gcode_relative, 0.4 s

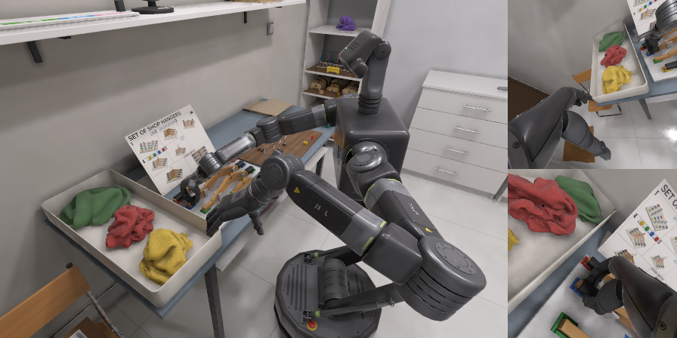R 634 27 48, 0 -1 -100, 96 -27 0, 21, tips 15 26 124, 24 63 125, 6 61 124, -10 43 56, -22 42 51. L 355 382 294, 0 0 -100, -100 0 0, 96, tips 15 12 123, 21 -106 124, 4 -106 125, -13 -107 122, -28 -104 102. Base. Camera 233 851 806, 14 -81 -57, -99 -17 0

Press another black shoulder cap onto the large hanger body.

T1 G91 G1 X-1.0 Y-0.9 Z-6.0 A0.0 B0.0 C0.0 S5.5
T1 M100 (thumb) 1.3 10.2 -5.0
T1 M100 (index) -0.8 -5.0 -1.3
T1 M100 (middle) -0.4 -4.3 -1.6
T2 G91 G1 X-0.8 Y0.1 Z0.3
